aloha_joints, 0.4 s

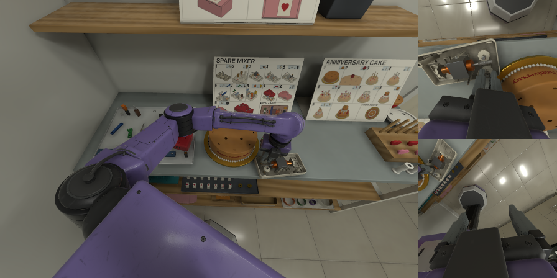R joints 163 74 57 118 8 -152 109, 341 -319 375, 0 0 -100, 0 -100 0, 94. L joints 74 14 100 86 -68 -116 -57, 489 -17 65, 0 0 -100, -25 97 0, 14. Torso joints 779. Base. Head 31 55. Camera 112 37 624, 49 29 -82, 52 -86 0
[1.285, 0.243, 1.738, 1.499, -1.185, -2.018, -0.991, 0.15, 2.842, 1.283, 0.993, 2.054, 0.143, -2.649, 1.908, 1.00, 0.779, 0.000, 0.000, 0.000, 0.542, 0.962]

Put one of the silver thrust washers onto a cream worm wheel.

[1.266, 0.240, 1.747, 1.497, -1.203, -2.020, -0.993, 0.00, 2.842, 1.283, 0.993, 2.054, 0.143, -2.649, 1.908, 1.00, 0.779, 0.000, 0.000, 0.000, 0.539, 0.962]
